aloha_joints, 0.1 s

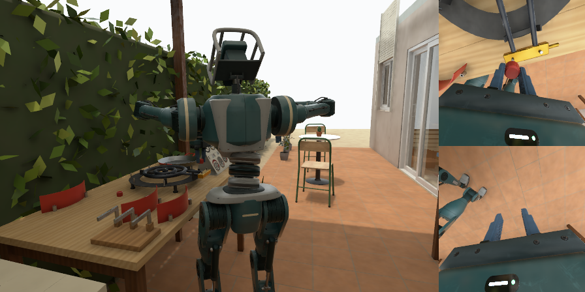R joints 102 69 -98 102 -85 92 -20, 440 -366 237, -1 0 -100, 79 -61 0, 40. L joints 100 38 -109 121 -89 75 112, 363 125 161, -1 1 -100, 51 -86 -1, 29. Torso joints 432. Base. Camera -1064 282 471, 97 -18 -16, -19 -98 -3
[1.752, 0.671, -1.905, 2.118, -1.557, 1.316, 1.956, 0.26, 1.785, 1.199, -1.718, 1.772, -1.481, 1.613, -0.343, 0.37, 0.432, 0.000, 0.000, 0.000]

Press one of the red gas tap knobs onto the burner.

[1.753, 0.675, -1.904, 2.119, -1.558, 1.316, 1.952, 0.00, 1.785, 1.199, -1.718, 1.773, -1.481, 1.613, -0.343, 0.37, 0.432, 0.000, 0.000, 0.000]
